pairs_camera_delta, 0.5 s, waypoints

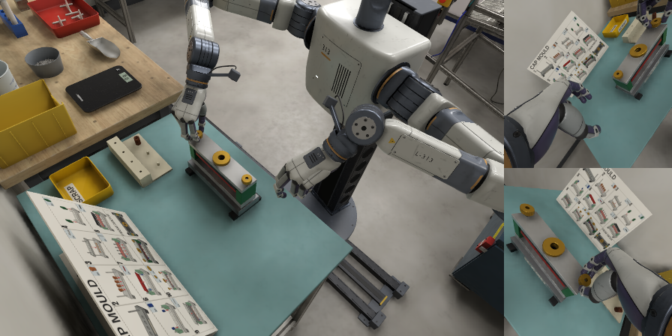R -158 -98 961, 1 63 77, -42 70 -57, 20, tips 15 26 125, 24 61 126, 6 61 125, -11 43 56, -22 42 51. L 105 45 785, -5 61 79, 95 -22 23, 58, tips 15 -10 125, 24 -82 126, 7 -82 125, -10 -40 66, -21 -39 60. Base. Camera 1709, 5 -61 -79

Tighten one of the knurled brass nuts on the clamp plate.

R: position x=-1 y=+0 z=+0 rotation rx=+0.0 ry=+0.1 rz=-0.1 grip=-15 thumb thumb_x=+3 thumb_y=+15 thumb_z=-3 index index_x=-2 index_y=-11 index_z=-3 middle middle_x=+1 middle_y=-2 middle_z=-1 ring ring_x=+0 ring_y=+0 ring_z=+0 little little_x=+1 little_y=+0 little_z=+0 | L: position x=-85 y=-33 z=+36 rotation rx=+0.4 ry=-4.4 rz=-6.1 grip=-19 thumb thumb_x=+0 thumb_y=-10 thumb_z=+0 index index_x=-1 index_y=+9 index_z=+0 middle middle_x=+0 middle_y=+9 middle_z=+0 ring ring_x=+0 ring_y=+0 ring_z=+0 little little_x=+0 little_y=+0 little_z=+0 | base forward=+0 left=+0 turn_left=+0.0
